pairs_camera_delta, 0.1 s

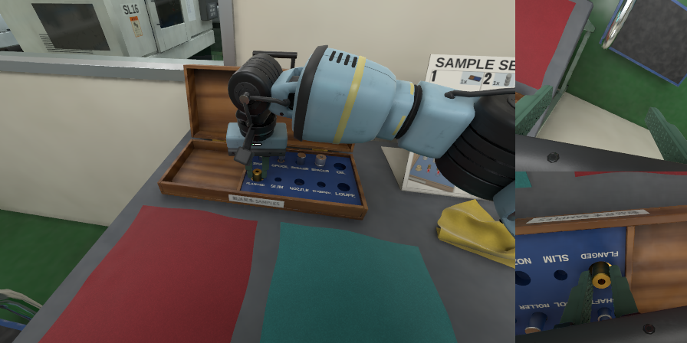R -1 0 494, 0 65 76, -100 -1 1, 21. L -406 -25 219, 0 77 64, -100 6 -7, 110. Base. Head -5 40. Camera 370, 0 -77 -64

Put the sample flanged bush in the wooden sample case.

R: position x=+0 y=+1 z=+1 grip=-6 | base forward=+0 left=+0 turn_left=+0.0 | head pan=+0.2 tilt=-0.1
